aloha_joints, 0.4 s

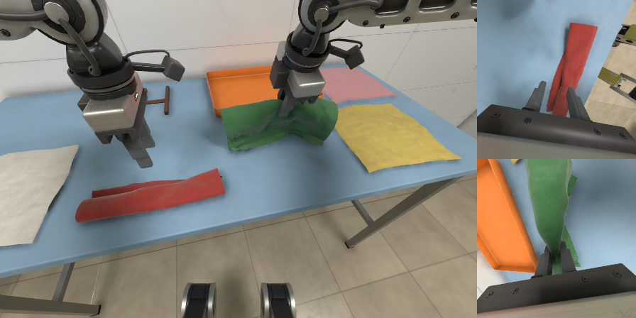R joints 119 32 -111 103 -82 70 -34, 483 -100 106, 29 6 -95, -93 -21 -30, 15. L joints 124 48 -112 122 -68 82 -9, 352 169 100, -1 0 -100, -98 -22 1, 41. Torso joints 253. Base. Head 0 49. Camera 118 0 344, 66 0 -75, 0 -100 0
[2.162, 0.831, -1.948, 2.133, -1.193, 1.439, -0.152, 0.37, 2.070, 0.551, -1.939, 1.797, -1.434, 1.227, -0.590, 0.14, 0.253, 0.000, 0.000, 0.000, 0.000, 0.849]

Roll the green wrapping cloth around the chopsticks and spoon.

[2.162, 0.831, -1.947, 2.133, -1.193, 1.439, -0.152, 0.37, 2.060, 0.587, -1.948, 1.882, -1.425, 1.236, -0.550, 0.12, 0.253, 0.000, 0.000, 0.000, -0.001, 0.850]
